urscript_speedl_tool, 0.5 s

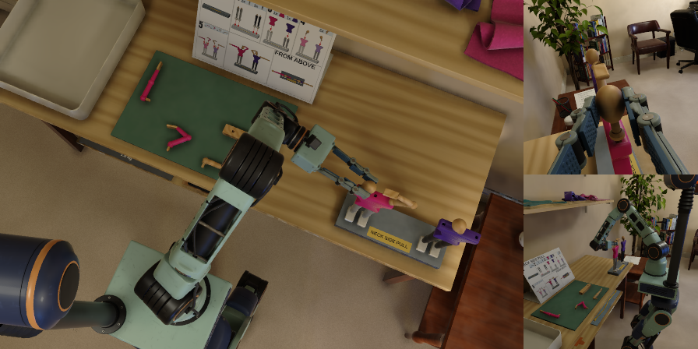R 250 1176 302, 82 17 -54, -53 -10 -84, 30. Base. Camera 1481, 0 96 27, 100 0 0

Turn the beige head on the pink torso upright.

speedl(in_tool([-0.016, -0.001, 0.002, 0.00, 0.00, 0.00]), a=5)
rq_move(162)
set_base([0.000, 0.000, 0.000])
